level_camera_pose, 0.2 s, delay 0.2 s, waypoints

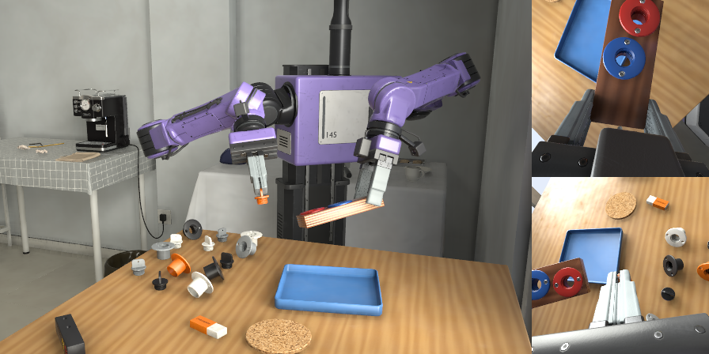R -10 235 990, 16 73 -66, -99 12 -10, 3. L 202 260 989, -25 92 -30, -17 27 95, 63. Camera 406, 0 21 98, 100 0 0
R497559497516573434401512490003 L551565497475592470483527595063

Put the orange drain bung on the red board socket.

R515556496539567437410512458000 L551565497474592469483527595053
